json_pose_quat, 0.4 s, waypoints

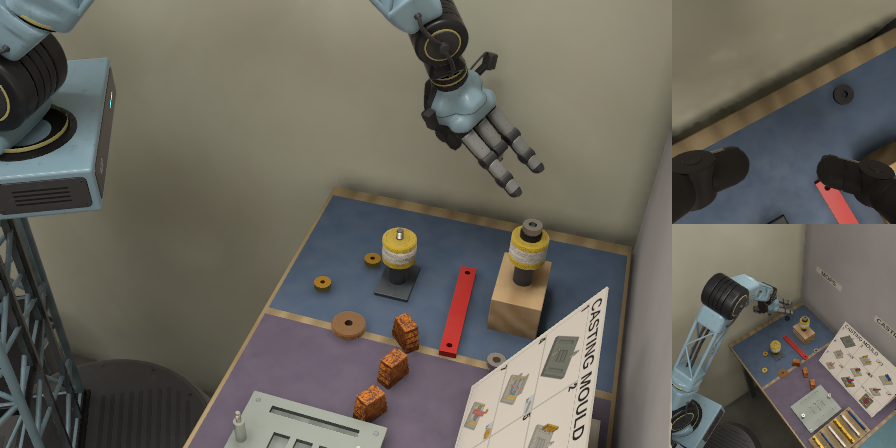R 788 -25 1040, 32 15 -93, 52 -85 5, 46, tips 0 -36 161, 30 120 161, 0 33 160, -30 125 157. Camera 404 -1133 1842, 10 76 -64, 99 -14 -1
{"arm": {"position": [0.788, -0.025, 1.040], "rotation": [0.027, -0.946, -0.270, -0.179], "gripper": 0.046, "thumb": [0.000, -0.036, 0.161], "index": [0.030, 0.120, 0.161], "middle": [0.000, 0.033, 0.160], "ring": [-0.030, 0.125, 0.157]}}

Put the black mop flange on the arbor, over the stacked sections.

{"arm": {"position": [0.835, -0.037, 0.992], "rotation": [0.033, -0.934, -0.304, -0.184], "gripper": 0.043, "thumb": [0.000, -0.036, 0.162], "index": [0.030, 0.123, 0.159], "middle": [0.000, 0.028, 0.159], "ring": [-0.030, 0.124, 0.159]}}
